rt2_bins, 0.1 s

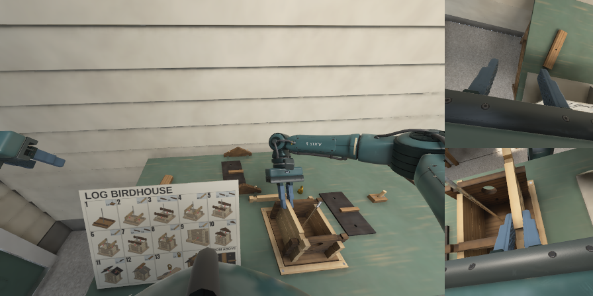R 368 -244 139, -71 0 -71, 0 100 1, 13. L 428 423 328, 47 -1 -88, -2 -100 0, 63. Base. Head -5 38. Camera 115 -8 591, 78 -7 -62, -9 -100 0

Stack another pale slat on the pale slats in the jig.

0 128 128 126 128 128 128 255 128 128 128 128 128 128 110 128 128 128 128 128
